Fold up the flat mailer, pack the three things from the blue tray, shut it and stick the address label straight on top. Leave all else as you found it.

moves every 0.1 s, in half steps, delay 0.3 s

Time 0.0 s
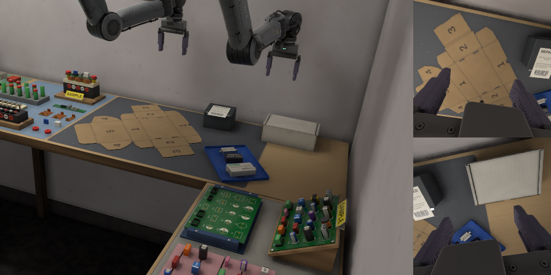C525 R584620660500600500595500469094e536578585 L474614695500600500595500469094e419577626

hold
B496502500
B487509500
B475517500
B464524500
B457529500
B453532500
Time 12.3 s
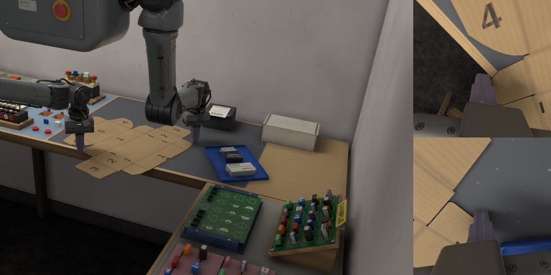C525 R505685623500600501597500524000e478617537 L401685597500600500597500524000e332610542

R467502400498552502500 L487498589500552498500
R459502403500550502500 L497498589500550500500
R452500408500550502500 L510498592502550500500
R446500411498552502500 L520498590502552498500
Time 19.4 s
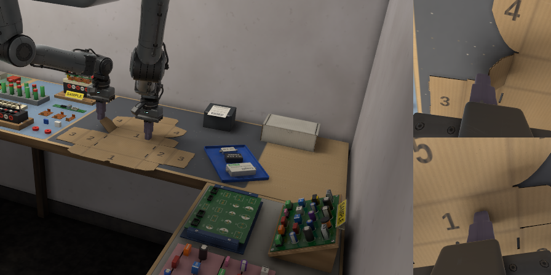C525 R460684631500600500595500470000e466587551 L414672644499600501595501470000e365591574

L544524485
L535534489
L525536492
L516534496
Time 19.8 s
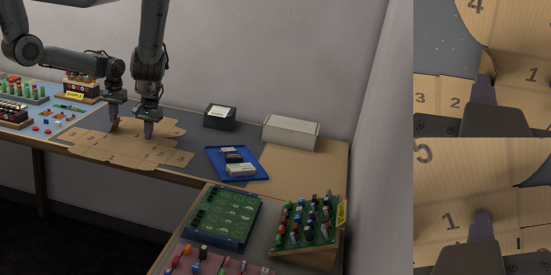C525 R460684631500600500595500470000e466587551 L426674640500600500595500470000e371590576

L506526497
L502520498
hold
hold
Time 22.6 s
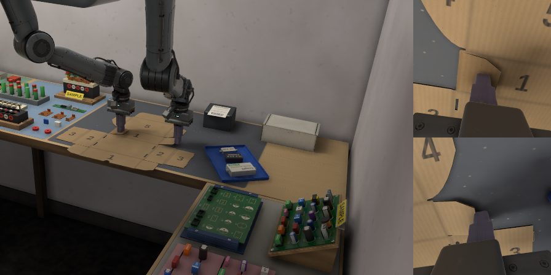C525 R488680622501600500595499470000e475590539 L431683639500600500596500470000e375588580

R440484517
R434498518
R444504517
R450512516
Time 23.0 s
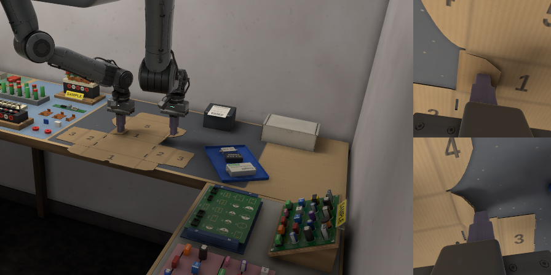C525 R481672624501600500596499470000e473590539 L431683639500600500596500470000e376588580

R455526513
R463534512
R477536506
R484532504
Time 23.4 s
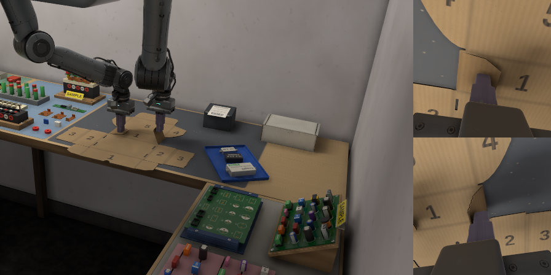C525 R468675628500600500595500470000e470589543 L431683639500600500596500470000e376588580

R494526501
R498520500
R500512498
hold
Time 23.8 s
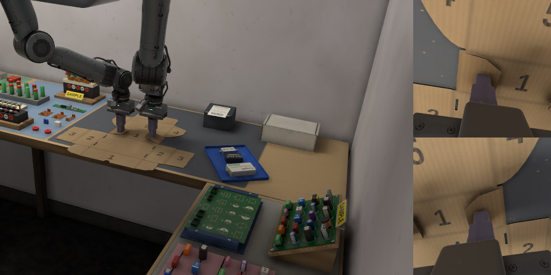C525 R463682630500600500595500470000e468588548 L431683639500600500596500470000e376588580

hold
R502472498 L501478496
R498438490 L499446492
R483434454 L485434470
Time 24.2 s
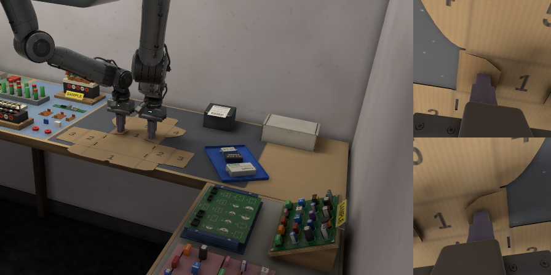C525 R463683630500600500595500470000e468588549 L431683639500600500596500470000e376588580

R464452412 L469444440
R452486382 L447474417
R450514374 L432498413
R450528374 L415512422
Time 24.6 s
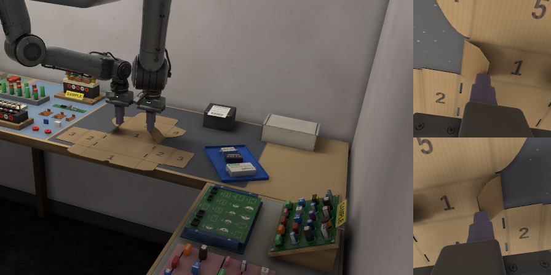C525 R459671620500600500595500470000e469591534 L428671633500600501595500470000e367591570

R453534380 L408518429
R467542416 L405520436
R481546454 L406518438
R491538483 L406518438
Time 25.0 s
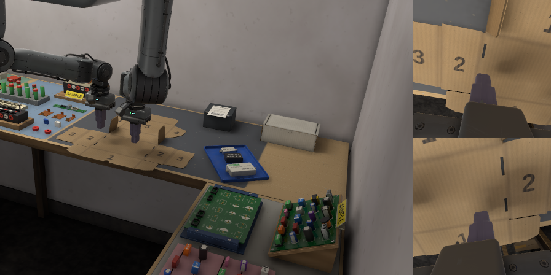C525 R449675593500600500595500470000e471590512 L411672615500600500595500470000e350590554

R497526494 L412522439
R502518500 L439532457e468478462
R502514502 L469538480e488492490
R502510502 L487534494e500502502
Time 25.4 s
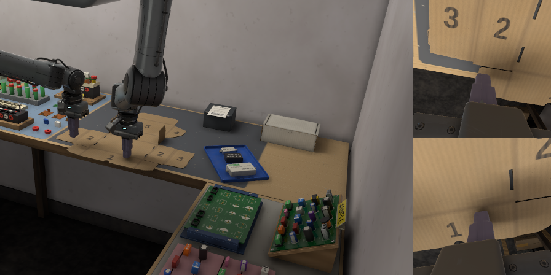C525 R446684587500600500595500470000e469589509 L391676601500600500595500470000e337584538

L496524499e505504505
L500518502e505504507
L500516502
hold
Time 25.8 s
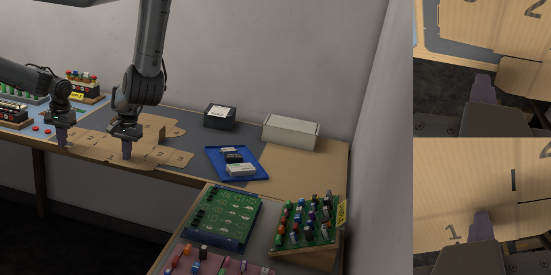C525 R446684587500600500595500470000e469589510 L386683598500600500595500470000e337584537

hold
L500500500
hold
L502500500
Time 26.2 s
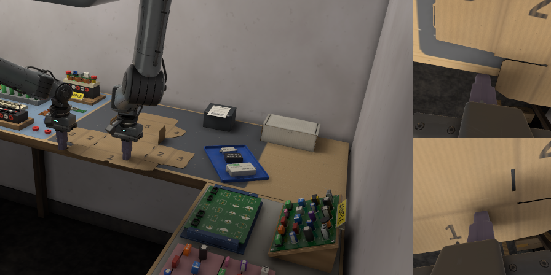C525 R446684587500600500595500470000e468589510 L387685598500600500595500470000e337584538

L510498498
L519498495
L521498495
L517498495
L516494496
L516490496
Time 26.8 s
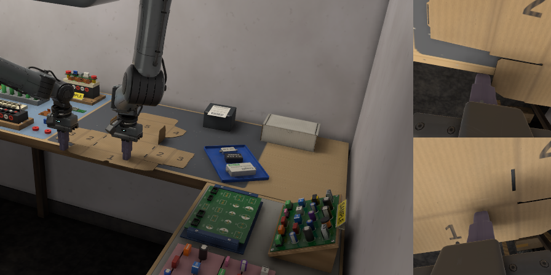C525 R446684587500600500595500470000e469589510 L389685597500600500595500470000e338585539

L517478495
L519468495
L525464492
L533464491
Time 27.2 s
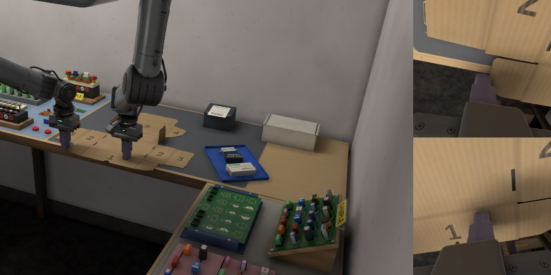C525 R446684587500600500595500470000e469589510 L390684597498600501596502471000e337584539

L543466487
L551470486
L563482488
L568496492
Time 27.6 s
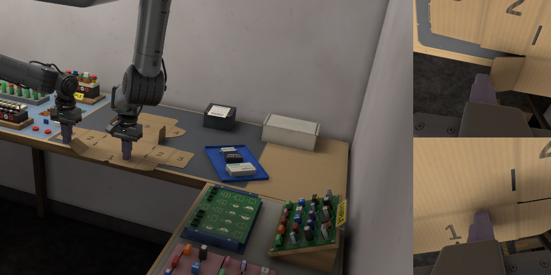C525 R446684587500600500595500470000e469589510 L393676596498600501596502471000e334584539

L562504499
L559514501
L551524504
L541532506
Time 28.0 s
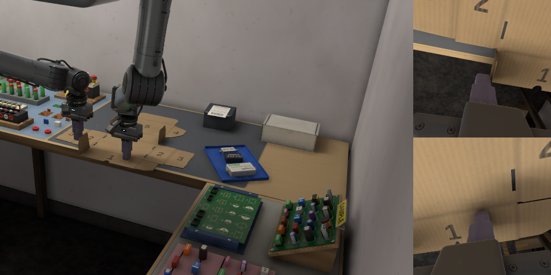C525 R446684587500600500595500470000e469589510 L405672594500600500595501470000e338587545

L529536508
L520534509
L509526509
L503520504
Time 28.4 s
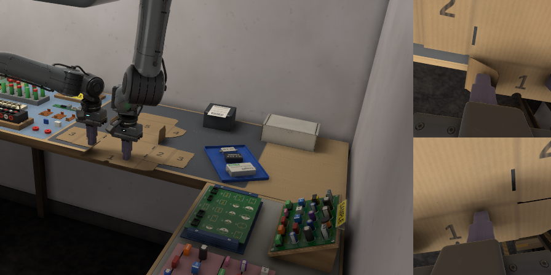C525 R446684587500600500595500470000e469589510 L416678595500600500595500470000e347589549

L500512500
hold
hold
R510490498
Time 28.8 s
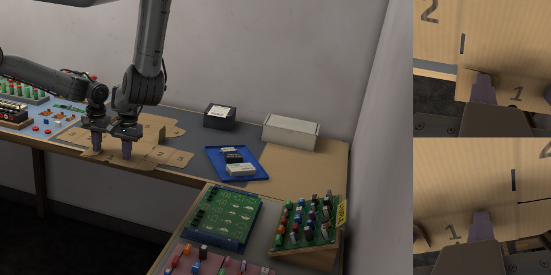C525 R446684587500600500595500470000e469589510 L418683596500600500595500470000e350589550

R521474491
R547474477
R567488463
R578498456
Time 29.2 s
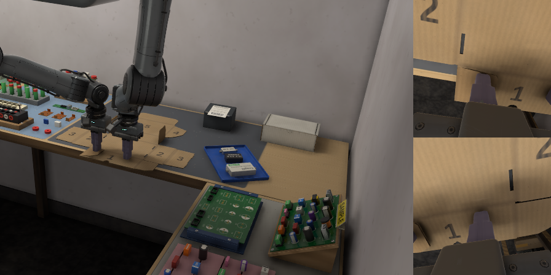C525 R448682586500600500595500470000e470589507 L418683596500600500595500470000e350590550

R578500456
R578500456
R575502458
R552514472
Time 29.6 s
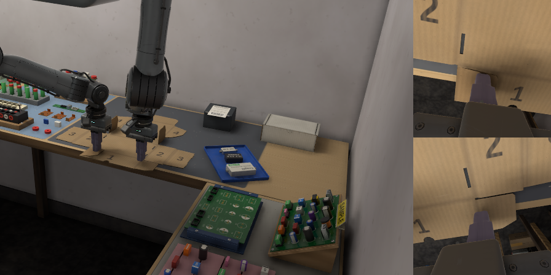C525 R464680577499600500595501470000e472586496 L418683596500600500595500470000e350590550

R528526484
R511524494
R502516500
R493508505
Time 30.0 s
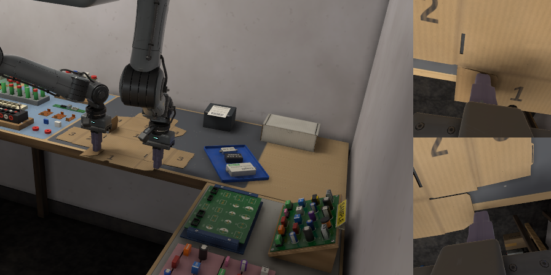C525 R475683571499600500595501470000e470584492 L418683596500600500595500470000e350590550

R483502507
R477502508
R481502505
R483498505
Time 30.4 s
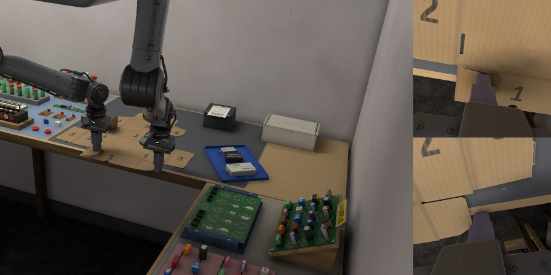C525 R474685571500600500595500470000e470584493 L418683596500600500595500470000e350590550

R481492505500498502500
R481480505
R479468507
R471464508
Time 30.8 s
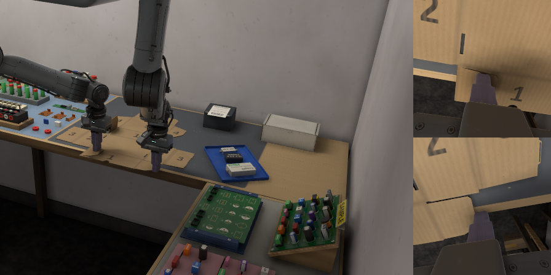C525 R474684571502600500595498470000e472584493 L418683596500600500595500470000e350590550

R465464511
R456466515
R446472518
R437484528
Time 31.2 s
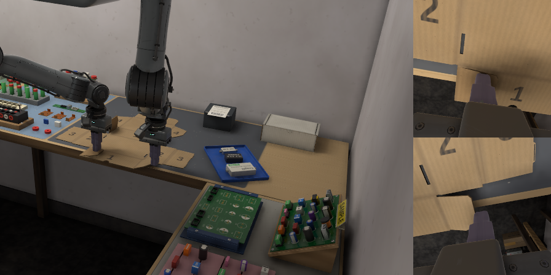C525 R471677572502600499595498470000e474583491 L418683596500600500595500470000e350590550

R436498534 L500510500
R451502534
R452512532
R460524530
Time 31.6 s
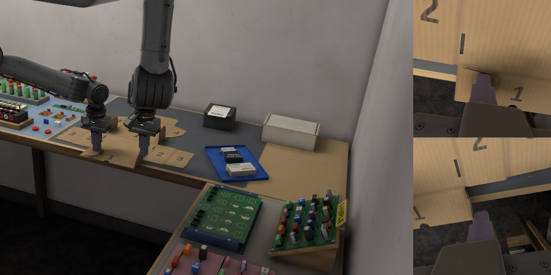C525 R460673577501600500596499470000e476585495 L418683596500600500595500470000e350590550

R468534529
R481536523
R489532518
R498526510
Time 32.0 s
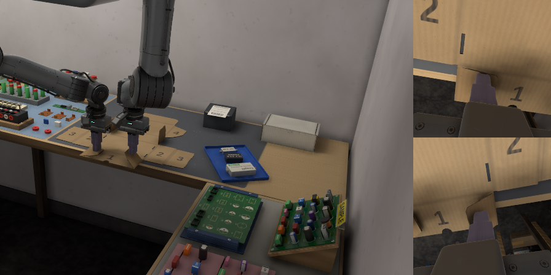C525 R451678584500600500595500470000e473588504 L418683596500600500595500470000e350590550

R501520504
R502512500
hold
hold
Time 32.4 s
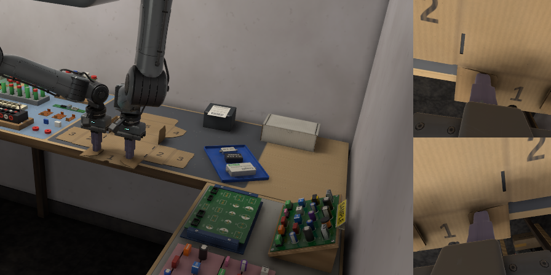C525 R449683586500600500596500470000e470589508 L418683596500600500595500470000e350590550

R502492500 L500496500
R502474502 L500480500
R503452504 L500462500502504500500
R503442508500494500500 L500452500502516502540
R508452523500468500500 L503450491509550505540
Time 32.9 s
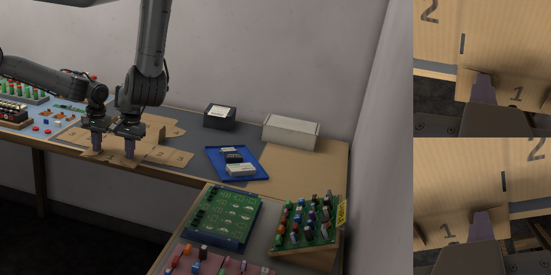C525 R449681586500600500596500470000e471589507 L418682596500600500595500470000e349590550

R515468544500438500500 L507456483517584507540
R517486558500418500500 L509472468520598509540
R519502560500408500500 L512488458518602511540
R521516556500406500500 L513506453518602511540
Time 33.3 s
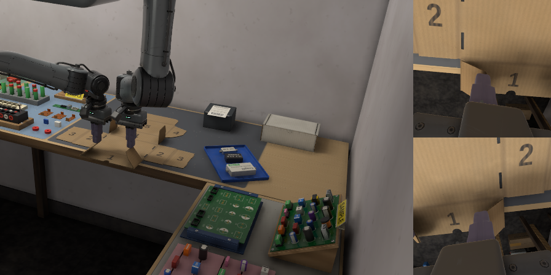C525 R451671590500600500599500487000e477589509 L419671594499600506584504446000e339589561

R518526554500406500500 L512522460518602509529
R515538546500406500500 L507538477516598510500
R514544536500408502500 L505546491515586508500
R512540524500426502500 L506540497509552505500
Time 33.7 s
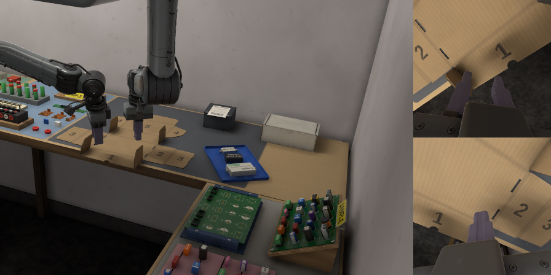C525 R455672603500600500584500554000e480591521 L421670586501598522522521405048e337586585

R507530517500448500500 L504530499
R503516508500472500500 L500516498498502500500
hold
hold
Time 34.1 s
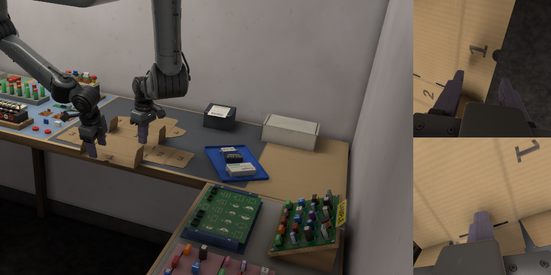C525 R457680610500600500537500593000e485590533 L422678584509596528471530409055e342584594

L502500500
hold
hold
R500508500 L501512506
